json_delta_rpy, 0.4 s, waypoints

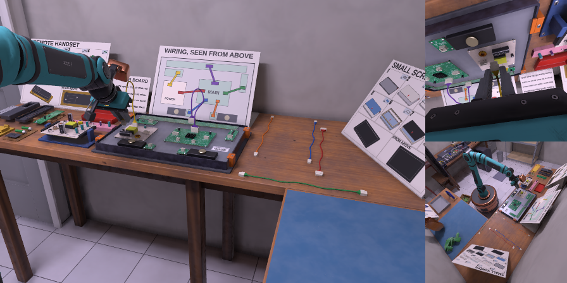R 732 227 912, 58 9 -81, -14 99 0, 16. Base. Camera -105 -508 1347, 81 40 -44, 44 -90 -1

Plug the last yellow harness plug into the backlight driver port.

{"arm": {"position": {"x": 123.8, "y": 6.5, "z": -12.7}, "rotation": {"roll": -0.5, "pitch": 1.3, "yaw": -0.1}, "grip": 0.00}, "base": {"forward": -0.1, "left": -0.2, "turn_left": 0.0}}
